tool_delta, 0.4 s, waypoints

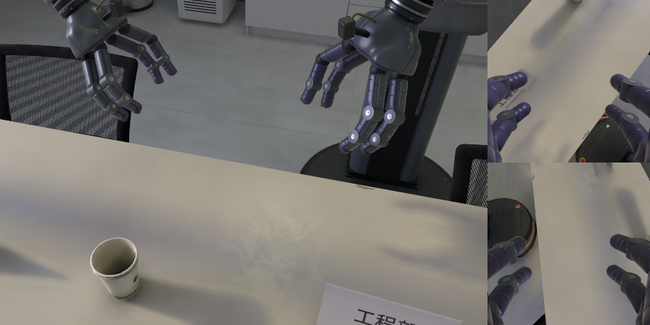R -184 533 731, 59 77 -26, -40 -1 -92, 104, tips 22 -62 176, 22 61 176, -22 61 176, -22 -61 176. L 147 478 578, -40 90 -17, -38 0 93, 103, tips 22 61 176, 22 -61 176, -22 -61 176, -22 61 176. Camera 773, 0 70 71, 100 0 0

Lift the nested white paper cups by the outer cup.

R473537537465526532499t500500500i500500500m500500500r500500500 L525518526486515523499t500500500i500500499m500500499r500500499
